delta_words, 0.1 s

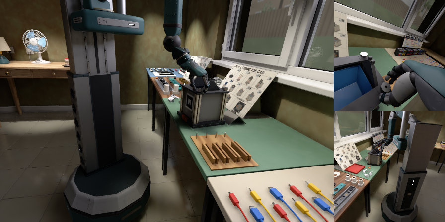R 158 192 792, 21 95 23, 74 1 -67, 35, tips 15 21 124, 24 71 126, 6 71 125. Base. Camera 1095, 2 36 93, 100 -5 0

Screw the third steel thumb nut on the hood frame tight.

R right 1 tipnear 7 ccw 10 tipleft 3 close 2t500502501i500500500m500500500 B500500500
